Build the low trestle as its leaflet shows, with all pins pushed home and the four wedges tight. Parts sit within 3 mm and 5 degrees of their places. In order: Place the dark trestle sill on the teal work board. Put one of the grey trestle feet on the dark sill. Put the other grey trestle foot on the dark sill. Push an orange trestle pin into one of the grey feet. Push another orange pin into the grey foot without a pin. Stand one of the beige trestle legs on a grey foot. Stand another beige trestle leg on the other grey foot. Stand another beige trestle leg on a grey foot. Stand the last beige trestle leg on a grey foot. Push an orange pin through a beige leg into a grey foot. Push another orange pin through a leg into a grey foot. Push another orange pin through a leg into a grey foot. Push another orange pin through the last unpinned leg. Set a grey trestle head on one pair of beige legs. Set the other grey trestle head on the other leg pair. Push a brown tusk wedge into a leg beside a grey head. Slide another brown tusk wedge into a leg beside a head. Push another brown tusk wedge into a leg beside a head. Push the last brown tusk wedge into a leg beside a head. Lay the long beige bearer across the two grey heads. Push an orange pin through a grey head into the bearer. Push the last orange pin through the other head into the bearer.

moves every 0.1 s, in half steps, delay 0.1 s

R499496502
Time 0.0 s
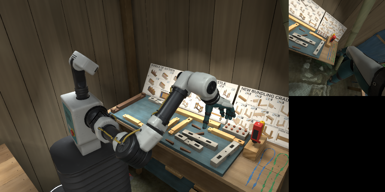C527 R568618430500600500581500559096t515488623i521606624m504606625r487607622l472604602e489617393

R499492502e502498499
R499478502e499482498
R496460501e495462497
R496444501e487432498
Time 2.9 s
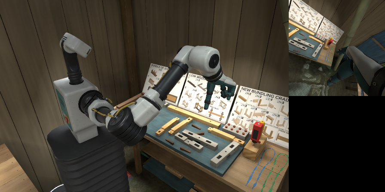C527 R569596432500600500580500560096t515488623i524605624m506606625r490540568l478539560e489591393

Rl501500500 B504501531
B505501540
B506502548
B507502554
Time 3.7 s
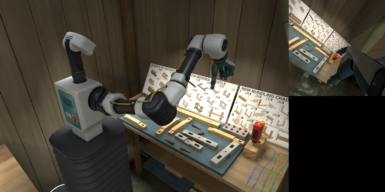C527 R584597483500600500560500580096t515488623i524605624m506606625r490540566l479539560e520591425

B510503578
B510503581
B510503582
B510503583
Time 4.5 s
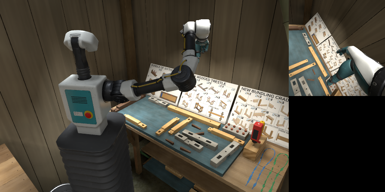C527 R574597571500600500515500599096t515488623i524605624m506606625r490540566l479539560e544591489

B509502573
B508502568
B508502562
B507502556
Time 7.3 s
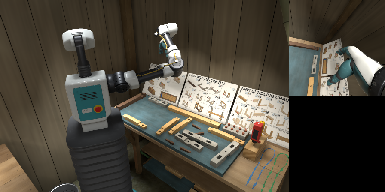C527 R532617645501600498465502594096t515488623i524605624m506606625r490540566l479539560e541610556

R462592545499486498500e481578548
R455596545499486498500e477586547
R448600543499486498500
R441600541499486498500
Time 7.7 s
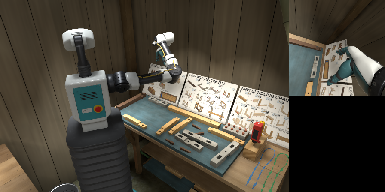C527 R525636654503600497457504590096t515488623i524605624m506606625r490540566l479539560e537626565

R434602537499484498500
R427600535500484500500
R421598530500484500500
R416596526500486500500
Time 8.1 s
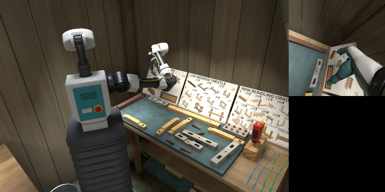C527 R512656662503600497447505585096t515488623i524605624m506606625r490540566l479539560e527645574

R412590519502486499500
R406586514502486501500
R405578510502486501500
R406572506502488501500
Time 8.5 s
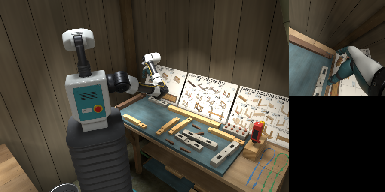C527 R495675666503600497439504579096t515488623i524605624m506606625r490540566l479539560e513661578

R406566501502490501500
R410558498502490501500
R413550495501490502500
R418544492501490502500
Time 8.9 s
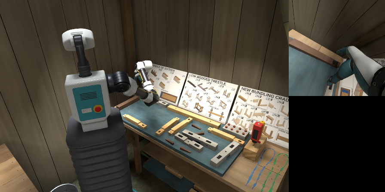C527 R477688666502600499434502575096t515488623i524605624m506606625r490540566l479539560e498673578

R424538490501492502500
R432530489502494501500
R438524490502494501500
R446520489
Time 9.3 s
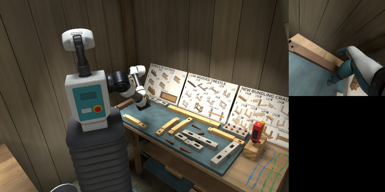C527 R462696665501600499430501571096t515488623i524605624m506606625r490540566l479539560e486679577

R455514491501496502500
R466510492
R475506493500496500500
R486502494
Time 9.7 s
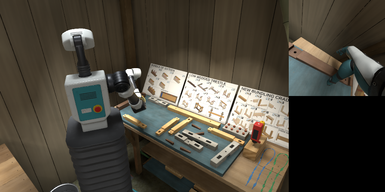C527 R454699664500600500428500570096t515488623i524605624m506606625r490540566l479539560e479682576

hold
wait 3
R498496499
R497494497
R496492495
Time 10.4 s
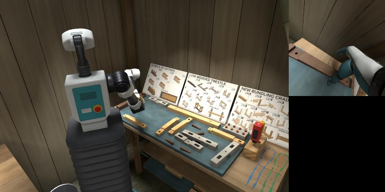C527 R453699663500600500427500569096t515488623i524605624m506606625r490540566l479539560e479682576

hold
hold
hold
R498536499t500510501i500486501m500489500
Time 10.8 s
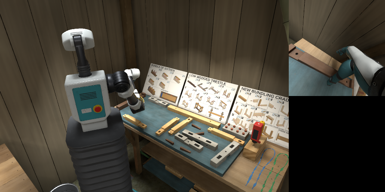C527 R453699663500600500427500569096t515488623i524605624m506606625r490540566l479539560e479682576

R498568499502502499500t500512501i500485501m500488500
R499562496t500514501i500488500m500488500
R499524498t500512500i500489500m500488500
Rt500512500i500490500m500488500
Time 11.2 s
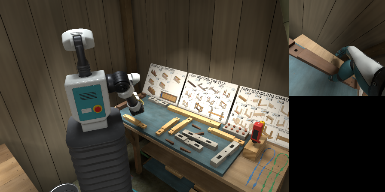C527 R453709663500600500428500569070t515504625i524587626m506590625r490540566l479539560e478685573

Rt500505500i500495500m500490500
Rt500504500i500497500m500495500
Rm500499500
Rt501514499i499492499m500495499r500501498l500500498
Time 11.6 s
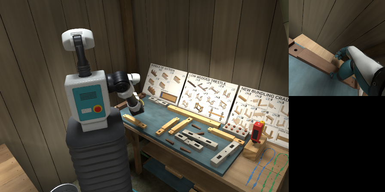C527 R453709663500600500428500569055t515511624i524581626m506581625r490540566l479539560e478685573

Rt500503500i500498500m500497500r500500499l500500499
Rt500499500i500502500m501500500l500500501
Rm500502500r500500501l500500501
hold
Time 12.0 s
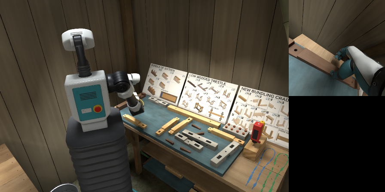C527 R453709663500600500428500569050t515514624i524580625m507580625r490540566l479539560e478685573

R503508495
R510530491499500502500
R511546488
R508548491
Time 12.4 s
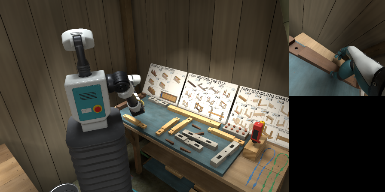C527 R454714662499600500428500569052t515514624i524580625m506580625r490540566l478539560e479685571

R503536495
R499524496
R498512499
hold
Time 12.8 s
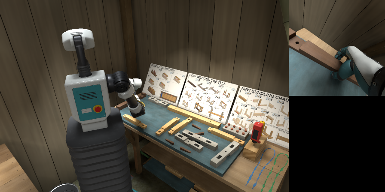C527 R455720662499600500428500569052t515514624i524580625m506580625r490540566l478539560e479686569

hold
hold
Rt500506500i500495500m500495500
hold
Rt500505500i500495500m500495500
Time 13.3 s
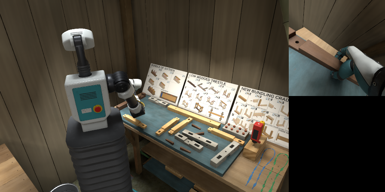C527 R455721662499600500428500569044t515518624i524577625m506576625r490540566l478539560e479686569

Rt500504500i500495500m500496500
Rt500504500i500495500m500496500
Rt500499500i500495500m500496500
Rt500501500i500499500m501500500
Rt501515497i499494498m500494498r500500499l500500499
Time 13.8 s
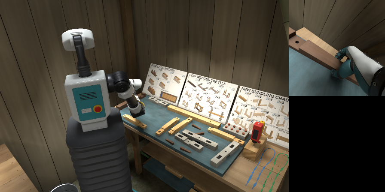C527 R455721662499600500428500569038t515519625i524572626m507572625r490540566l478539560e479686569

Rt502530491i498487497m500488496r500500497l501500497
Rt504539486i498482495m499483494
Rt504537487r500500497l501501497
Rt504537486i498480494m499482493r500500497
Rr500500497l500500498
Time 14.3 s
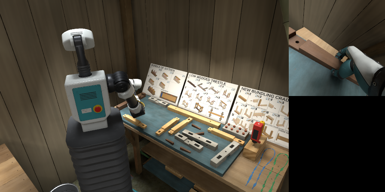C527 R455721662499600500428500569034t515522624i524571625m506571625r490540562l479540556e479686569

Rr500500497l500500498
hold
Rr500501497l500501498
R497488497
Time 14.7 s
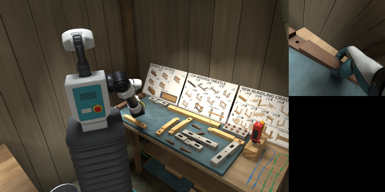C527 R455721662499600500428500569034t515522624i523571625m506571625r490540559l479540553e479686569

R497476497
R499448496r500501499l500501498
R504422493500506500500
R521410473502526499500
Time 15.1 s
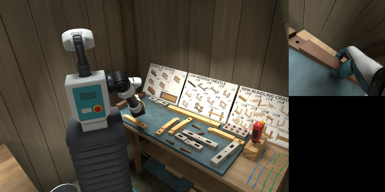C527 R455713661499600500429500570034t515523624i523571625m506571625r490542557l478542551e480686570

R539418448499548498500r499501499
R548444431499562498500
R551464428500566500500
R552482430500568500500
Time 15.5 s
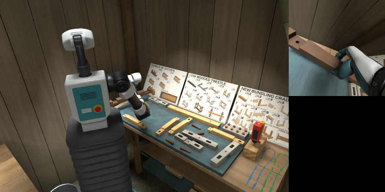C527 R464701650500600500459499591034t515523624i523571625m506571625r490542556l478542551e490688559

R552490430500568500500
R552496430499568498500
R552498430499568498500
R552506430498568499500
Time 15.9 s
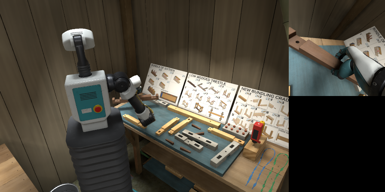C527 R474700637500600501504499600034t515523624i523571625m506571625r490542556l478542551e496690545

R552516430498568501500
R550536432499566498500
R546556438499560498500
R529560458498540499500
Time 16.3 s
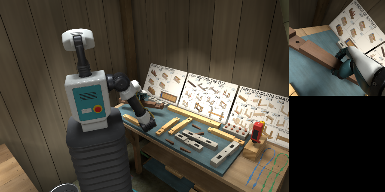C527 R485707623500600501547499588034t515523624i523571625m506571625r490542556l478542551e495691531

R513552481498518499500
R501536498
R498522501
hold
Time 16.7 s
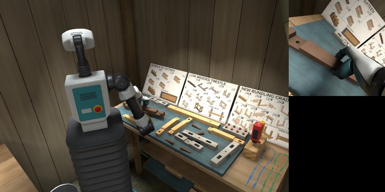C527 R487715621500600500554500584034t515523624i523571625m506571625r490542556l478542551e493692526

R498500499
hold
hold
hold
hold
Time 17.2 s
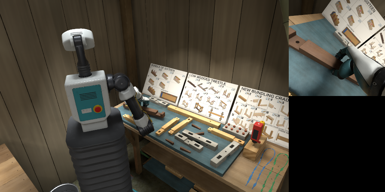C527 R487716621500600500553500585034t515523624i523571625m506571625r490542556l478542551e493692526

hold
hold
hold
R497496503
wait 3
R498506501502500499500
R498518501
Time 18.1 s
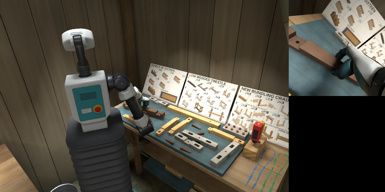C527 R487716621500600500553500585034t515523624i523571625m506571625r490542556l478542551e492692526

R498522499
R498518499
hold
R498502501
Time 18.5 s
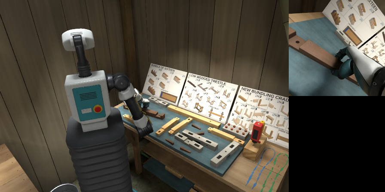C527 R487720621500600501553499585034t515523624i523571625m506571625r490542556l478542551e491693524

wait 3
Rt503537486m499482494r500501500
hold
hold
R498498499t501519495i499490498m500491497
Rt501500500i500499500m501500500r500499500
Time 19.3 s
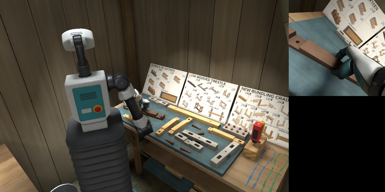C527 R487721621500600501553499585034t515522624i523571625m506571625r490543556l478542551e491693524

Rt500498500i500502500m500502500
Rt500496500i500504500m500504500
Rt500490500i500510500m500509500r500499502l500499501
R498498501t500491500m500509500l501497503
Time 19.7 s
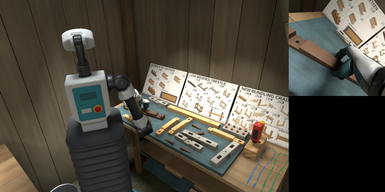C527 R487721621500600501553499585045t515517624i523577625m506577625r490542557l478541551e491693524

Rt500496500i500503500m500504500r500499506l501498505
Rr500499504
Rl500500502
Rt500501500m500499500r500500502l500500502
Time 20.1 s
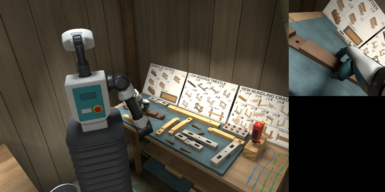C527 R487721621500600501553499585053t515513624i523580625m506581625r490540563l478539557e491693524

Rr500500502
Rr500500502
Rr500500502l501500502
R498496501r500500502
R498488501r500500502l500500502
R496476501l500500501
R497446505500498500500
